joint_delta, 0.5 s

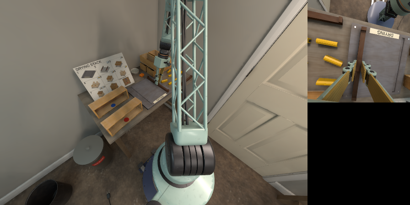R joints 42 41 106 14 42 -53, 595 -434 51, 1 22 -98, 1 98 22, 19. Torso joints 64. Base. Camera 36 156 690, 47 -45 -76, -69 -72 0

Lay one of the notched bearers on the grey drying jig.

R462476553401398614491
